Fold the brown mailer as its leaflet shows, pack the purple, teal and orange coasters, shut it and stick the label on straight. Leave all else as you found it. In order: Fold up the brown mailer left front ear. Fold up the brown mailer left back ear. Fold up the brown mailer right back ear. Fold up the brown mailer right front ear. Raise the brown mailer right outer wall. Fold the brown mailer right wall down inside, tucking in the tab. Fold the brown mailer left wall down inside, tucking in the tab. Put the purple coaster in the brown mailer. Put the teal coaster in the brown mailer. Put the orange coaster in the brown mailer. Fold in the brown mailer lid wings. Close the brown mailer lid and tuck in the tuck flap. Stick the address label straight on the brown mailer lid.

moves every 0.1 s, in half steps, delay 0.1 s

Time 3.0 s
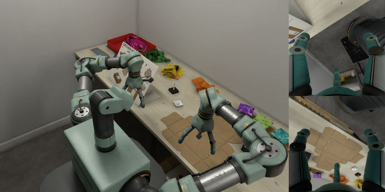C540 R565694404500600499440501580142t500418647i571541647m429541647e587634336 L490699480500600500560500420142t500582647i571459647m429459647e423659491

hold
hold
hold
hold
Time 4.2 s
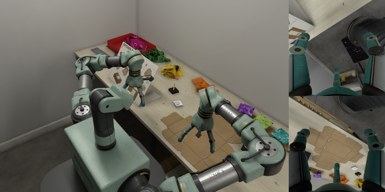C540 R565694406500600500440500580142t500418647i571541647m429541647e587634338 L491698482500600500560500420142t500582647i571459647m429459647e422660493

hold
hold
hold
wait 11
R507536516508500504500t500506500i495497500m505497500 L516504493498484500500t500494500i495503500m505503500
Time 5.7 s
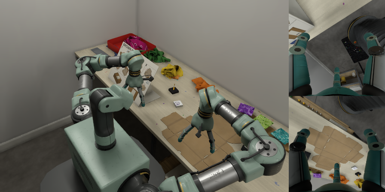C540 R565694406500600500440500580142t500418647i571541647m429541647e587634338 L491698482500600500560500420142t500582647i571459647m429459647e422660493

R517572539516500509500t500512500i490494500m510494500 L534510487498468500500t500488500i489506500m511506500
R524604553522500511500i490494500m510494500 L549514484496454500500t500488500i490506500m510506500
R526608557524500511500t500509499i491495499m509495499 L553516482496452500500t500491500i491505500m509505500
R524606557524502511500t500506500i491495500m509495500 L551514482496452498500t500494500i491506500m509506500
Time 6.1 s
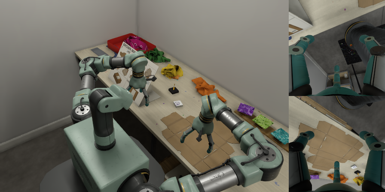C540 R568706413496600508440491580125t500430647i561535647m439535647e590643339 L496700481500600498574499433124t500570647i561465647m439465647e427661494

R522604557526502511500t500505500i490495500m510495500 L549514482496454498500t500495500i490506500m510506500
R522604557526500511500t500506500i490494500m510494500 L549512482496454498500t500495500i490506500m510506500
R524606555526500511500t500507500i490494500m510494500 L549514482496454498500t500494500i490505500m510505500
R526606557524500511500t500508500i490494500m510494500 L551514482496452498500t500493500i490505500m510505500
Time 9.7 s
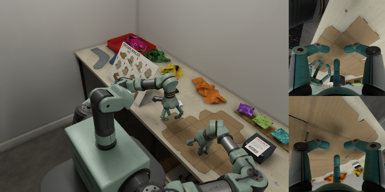C540 R576740434483592534444462574040t500472633i524514633m476514633e592678342 L543725467513598486476516596040t500528632i524486633m476486632e468689488

L496518498492458504500
L496514496494470502500
hold
hold
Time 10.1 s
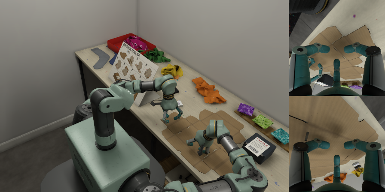C540 R576740434483592534444463574040t500472633i524514633m476514633e592678342 L542728467514598485455520587040t500528632i524486633m476486632e466692487

hold
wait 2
R494500496 L496500496
hold
hold
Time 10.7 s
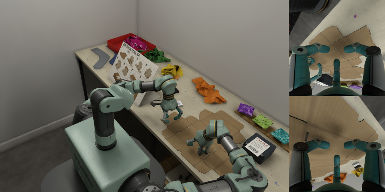C540 R576740434483592534444462574040t500472633i524514633m476514633e592678342 L542728467514598485455520587040t500528632i524486633m476486632e466693487

L498500496
L498500496
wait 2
L496508496498486502500
L496516498496470504500
L494526498492458504500e506524490
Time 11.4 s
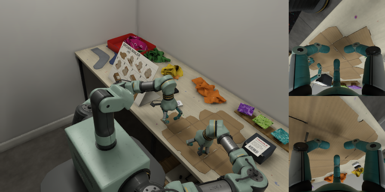C540 R575740434483592534444462574040t500472633i524514633m476514633e592678342 L542728467514598485453520586040t500528632i524486633m476486632e466693487

L496532498492456504500e504524490
L494554496492462504500e500532488
L496572496496470504500e503544482
L496562498498482502500e505540482
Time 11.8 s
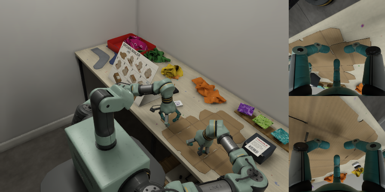C540 R575740434483592534444462574040t500472633i524514633m476514633e592678342 L542734467516597484433522571040t500528632i524486633m476486632e464697486

hold
hold
hold
hold
hold
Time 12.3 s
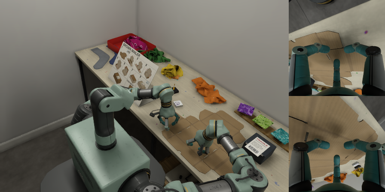C540 R575740434483592534444463574040t500472633i524514633m476514633e592678342 L541742467516597484427522565040t500528632i524486633m476486632e463702485

R494518494500502500500 L498514496
R494534492 L498530494
R494546492 L498540494e510512492
R496540496 L498534494e512506494
R496526496 L504520490
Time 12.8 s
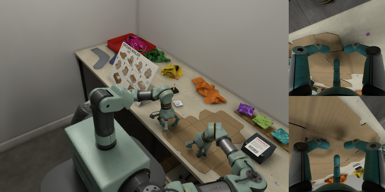C540 R575744433483592534444462574040t500472633i524514633m476514633e591681341 L541745467516597485427522565040t500528632i524486633m476486632e462704484

L509510484
L515506478
Rt500497503 L515502478
Rt500496503 L513494482
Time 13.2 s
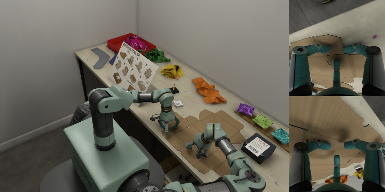C540 R575746433485593533444464575039t500474631i524514633m476514633e591681342 L542748465516598485427522565041t500529632i524486633m476486632e463704484

Rt500496503 L509488484
Rt500496503 L506482486t500495500
Rt500496503 L506478486t500492498
L506474486t500490497
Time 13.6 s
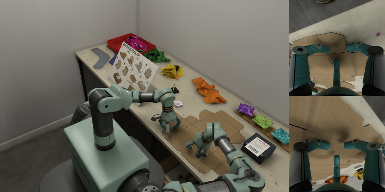C540 R575746433486593533444465575039t500473631i524514633m476514633e591680343 L543746463516598485427522565045t500535635i524486633m476486632e465704484

Rt500495504 L509472482t500489496
L513470478t500487495
L517468473t500486495
R496522496 L523470465t500486494
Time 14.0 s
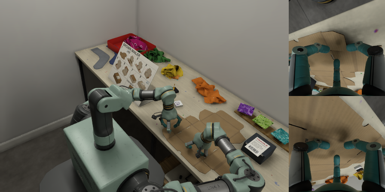C540 R575745433486593533444465575040t500472632i524514633m476514633e591680343 L544742463516598485427522565045t500535635i524486633m476486632e467701484

L527472459t500486495
Rt500497502 L532480453t500488497
L536488453
L534494455494500498500t500499504
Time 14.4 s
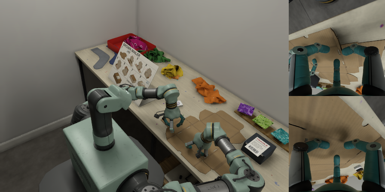C540 R575745433486593533443465575040t500472633i524514633m476514633e591680343 L548735457516598485427522565035t500520627i524486633m476486632e472698484

Rt500496502 L531498457492500496500t500503505
Rt500495502 L529508457490500494500t500506506
L532518455490502492500t500508505
L530530453490500492500t500509505
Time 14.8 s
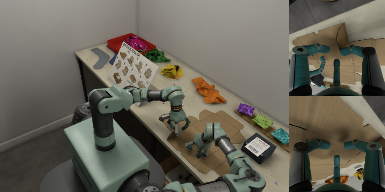C540 R575745433486593533444465575040t500473633i524514633m476514633e591680343 L554734449517597482428525564034t500519629i524486633m476486632e478699480

L527532457490500492500t500507503e521528475
Rt500495502 L517526471t500506502e515516484
hold
Lt500502500
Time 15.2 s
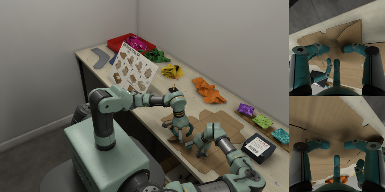C540 R575745433486593533444465575040t500472632i524514633m476514633e591680343 L558738442522595476429532563041t500529634i524486633m476486632e481704477

Lt500501499
Rt500495503
Lt500500499
Rt500495503 L500502498t500499499
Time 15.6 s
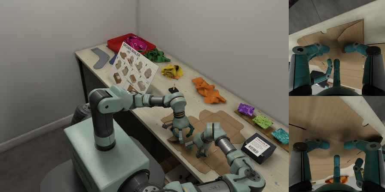C540 R575745433486593533444465575040t500472632i524514633m476514633e591680343 L559739442522595476429532563042t500531634i524486633m476486632e481704477

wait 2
Lt500498500
hold
L502502500
Rt500496503
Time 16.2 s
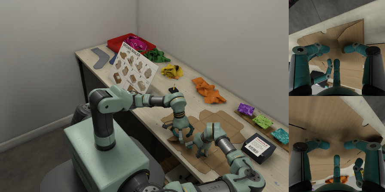C540 R575745433486593533444465575040t500472632i524514633m476514633e591680343 L559739442522595476429532563040t500529633i524486633m476486632e481704477

hold
hold
Rt500496503 L488484514504500502500
R494518498 L477464529508500504500
R494494498t500496503 L466446545510500506500
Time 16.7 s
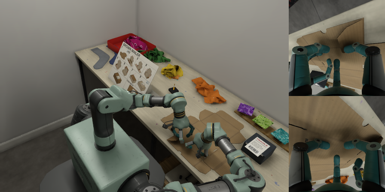C540 R575745433486593533444465575040t500472632i524514633m476514633e591680343 L559739442522595476429532563040t500528633i524486633m476486632e481703477

R498468500 L462442549510500508500
R521462517 L454450558508500508500
R547468534t500501500 L452460568508500506500
R564486546t500503498 L483482577506502500500
